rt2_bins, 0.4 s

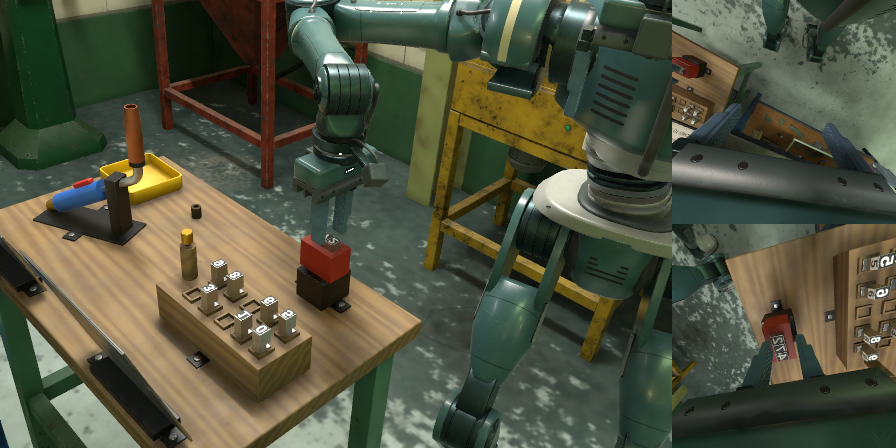R 333 -361 130, -1 -4 -100, 96 -28 0, 32. L 286 -34 368, 0 0 -100, 0 100 0, 110. Base. Camera 1014 -17 630, -75 -37 -54, -48 88 6

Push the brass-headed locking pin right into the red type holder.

0 170 83 145 85 142 126 181 128 128 128 128 128 128 0 128 128 128
